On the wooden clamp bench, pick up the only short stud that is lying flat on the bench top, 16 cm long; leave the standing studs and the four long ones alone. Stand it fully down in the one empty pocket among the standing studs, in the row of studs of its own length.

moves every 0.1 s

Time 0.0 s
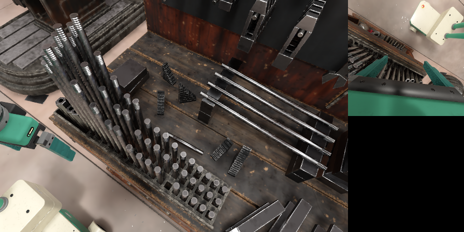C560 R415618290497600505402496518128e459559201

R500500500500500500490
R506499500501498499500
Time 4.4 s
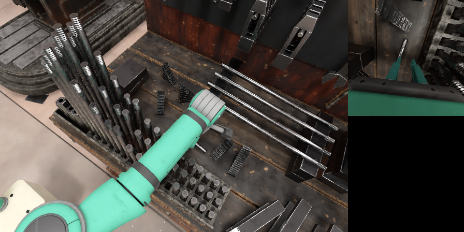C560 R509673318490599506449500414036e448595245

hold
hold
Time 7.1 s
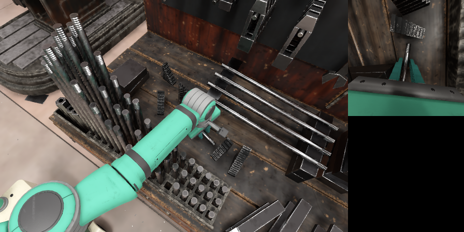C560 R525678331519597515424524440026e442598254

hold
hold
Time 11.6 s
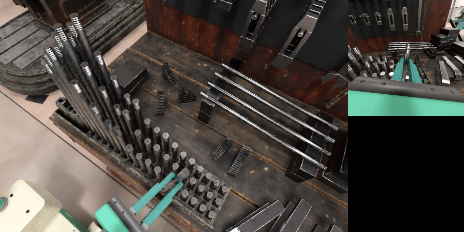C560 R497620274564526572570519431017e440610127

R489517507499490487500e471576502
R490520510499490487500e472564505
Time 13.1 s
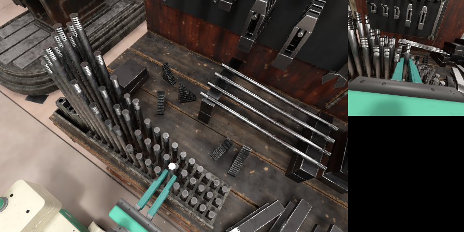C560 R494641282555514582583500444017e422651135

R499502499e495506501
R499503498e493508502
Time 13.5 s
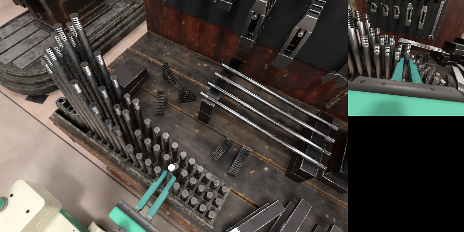C560 R493643282555514582583500444017e419654135

R500502500e497505502
R500501501e499502501
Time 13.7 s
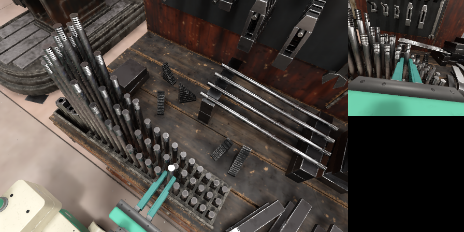C560 R493643282555514582583501444017e419655136

R501500501e501501502
R501499501e501501502
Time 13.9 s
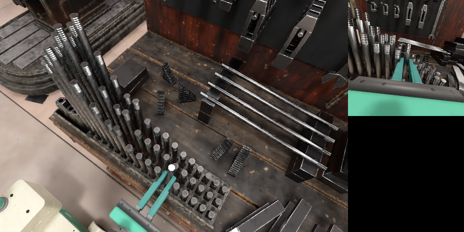C560 R493643282555514582583501444017e419655136

R501500501e501500501
R500501500e498502501
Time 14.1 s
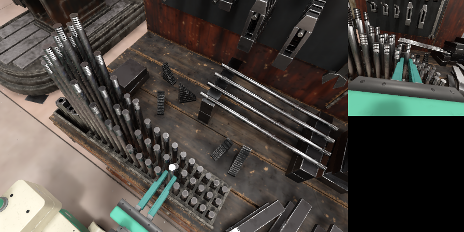C560 R494644282555514582583501444017e419655136

R499502499501499499500e495505501
R498502499502499498500e492508500
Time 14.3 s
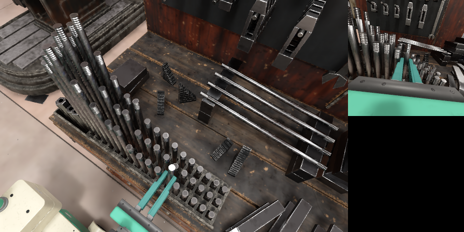C560 R493644282555513583583500445017e418656136

R498503498502500498500
R498503497503500498500
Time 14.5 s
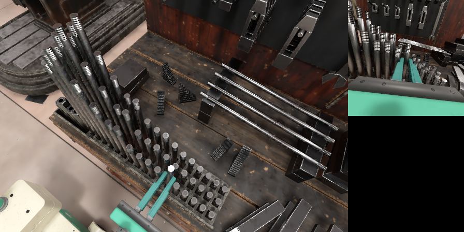C560 R493645282555511583583500445017e416658136

R499503497503500498500
R499504498503500498500
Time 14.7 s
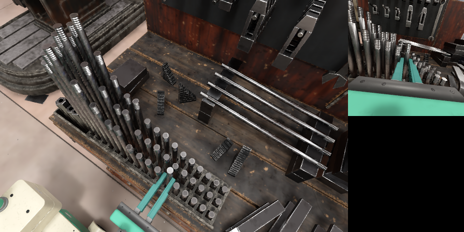C560 R493646281555509583584500445017e414660136

R498504497503500498500
R498504497503500498500
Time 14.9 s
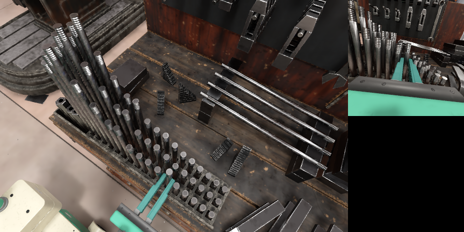C560 R492647281555506583584500445017e411662136

R499503498503500498500
R499503498
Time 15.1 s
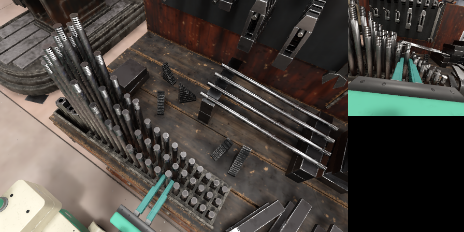C560 R492648280555504583583500445017e409663136

R498504498502500499500
R498505498502500499500
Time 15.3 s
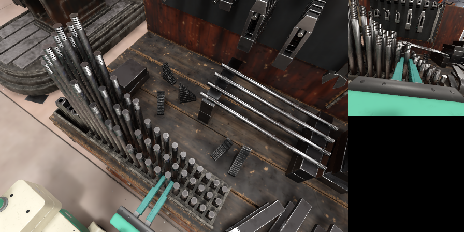C560 R492648280555503583583500445017e408664136

R499504499502500499500
R500504499
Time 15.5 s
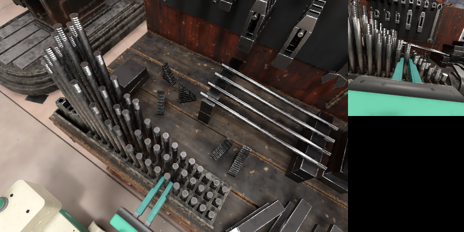C560 R492650280555501583583500445017e406666137

R500505500501500499500
R500505500
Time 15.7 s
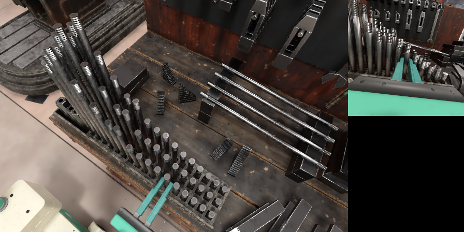C560 R492651279555500583583500445017e405667137

R500505500
R500505499
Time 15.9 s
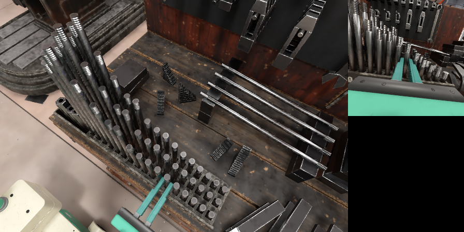C560 R492652280555500583583500445017e404668138

R500505499
R500505500
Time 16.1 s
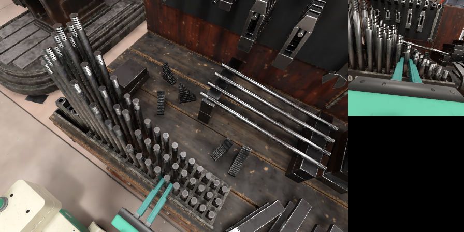C560 R491653279555500583583500445017e403668138

R500505500
R501505500
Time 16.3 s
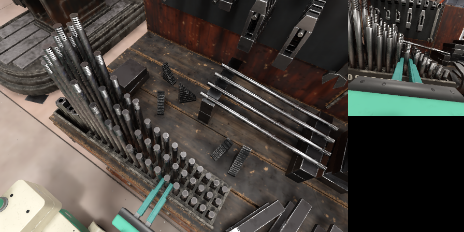C560 R491654279555500583583500445017e403668138

R501505500
R500505500
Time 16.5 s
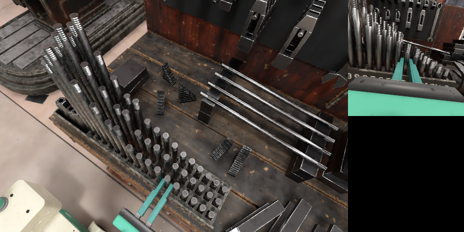C560 R492655279555500583583500445017e403669138

hold
R500500501
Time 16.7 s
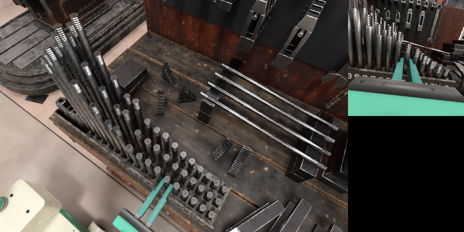C560 R492655279555499583583500445017e402669138

hold
hold
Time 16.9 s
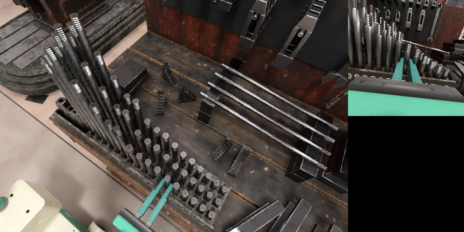C560 R492655279555500583583500445017e403669138

hold
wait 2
R500500500500500501510
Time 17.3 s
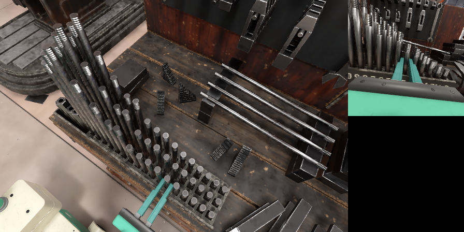C560 R492655279555500583583500445017e402669138

R500500500500500501503
R498500497500500500500
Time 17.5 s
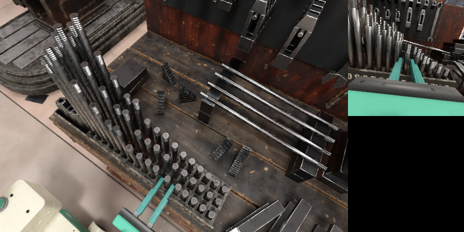C560 R492655280555500583583500445027e403669138

R495500492
R490499485
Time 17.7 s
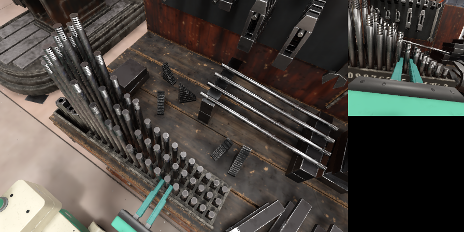C560 R491655278555500583583500445020e401669137

R486497478
R482491473498500501530
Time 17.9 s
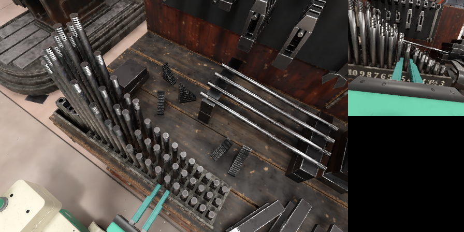C560 R488655274555500583583500445020e398668132

R480484470494500504500
R481478471491500506540
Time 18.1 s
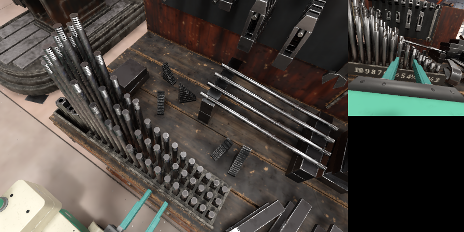C560 R483651267556504583583500444050e396663125

R484474475490499507540
R488474482492499506540e516462474
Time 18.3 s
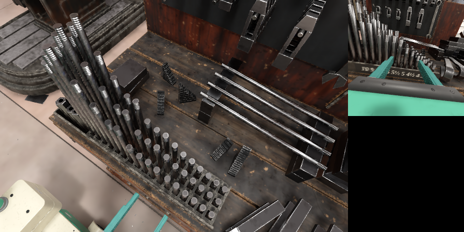C560 R480646261555513582583500444090e399654117

R492479490496500503538e509477486
R496486496e504490494
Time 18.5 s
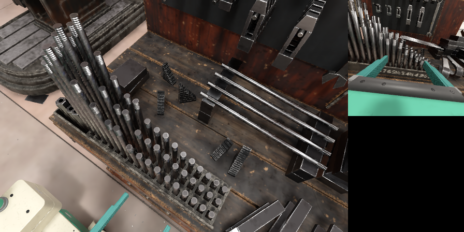C560 R478641259555518582583500444128e401649114

R499494498e501496497
Re500499499
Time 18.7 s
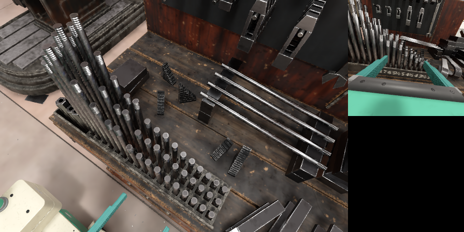C560 R478640258555518582583500444128e401648113

hold
hold
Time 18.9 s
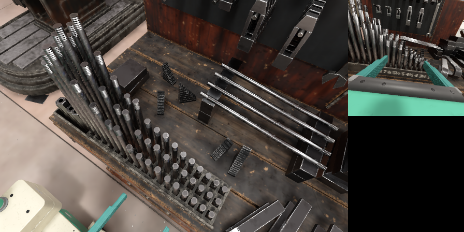C560 R478640258555518582583500444128e401648113

hold
hold
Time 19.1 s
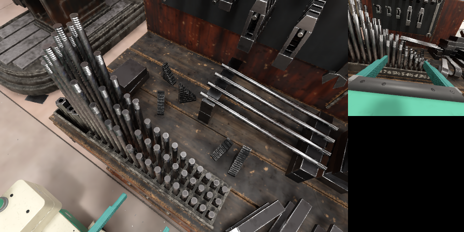C560 R478640258555517582583500444128e401648113

hold
hold
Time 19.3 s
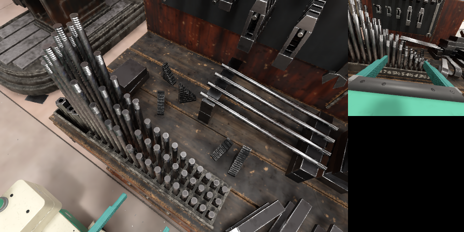C560 R478640258555517582583500444128e401648113

hold
hold
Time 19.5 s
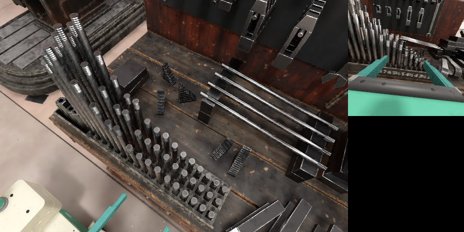C560 R478640258555517582583500444128e401648113

done
